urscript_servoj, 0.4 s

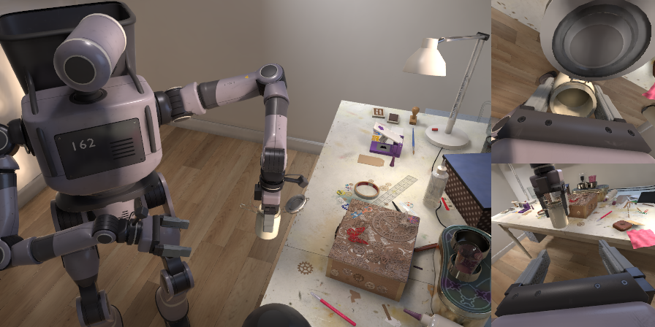R joints 37 14 -63 106 -133 36 -6, 392 144 142, 26 92 -31, 96 -27 0, 94. L joints -50 115 34 105 -76 68 90, 407 392 128, -1 -4 -100, 88 -48 1, 72. Torso joints 341. Camera 1210 -53 995, -73 34 -59, 42 91 0
servoj([0.6385, 0.2404, -1.0911, 1.8465, -2.3220, 0.6356, -0.1110]) # right
rq_move(1) # right
servoj([-0.8652, 2.0063, 0.5975, 1.8307, -1.3309, 1.1932, 1.5742]) # left
rq_move(61) # left
set_torso([0.341])

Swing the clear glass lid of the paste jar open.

servoj([0.8385, 0.2192, -1.0597, 1.9592, -2.2751, 1.1257, 0.0962]) # right
servoj([-0.7771, 1.7973, 0.5026, 1.6959, -1.4195, 1.2776, 1.1124]) # left
rq_move(88) # left
